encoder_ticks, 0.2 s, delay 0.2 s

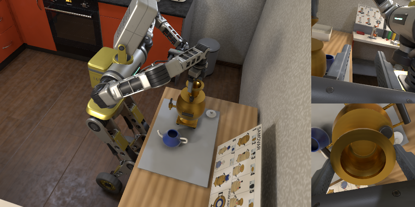R joints 127 -5 -108 73 -49 83 85, 402 90 293, 1 0 -100, 25 97 0, 93. L joints 68 109 -95 127 5 74 -118, 230 231 277, 1 -99 12, -100 -1 0, 40. Torso joints 357. Base. Camera 550 -925 1202, -23 65 -73, 93 38 5
3491,1986,822,2883,1489,2996,3011,93,2822,3285,964,3496,2104,2894,703,40,357,0,0,2048

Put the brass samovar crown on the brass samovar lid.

3482,1986,815,2894,1482,2982,3016,83,2822,3285,963,3496,2104,2894,703,40,357,0,0,2048
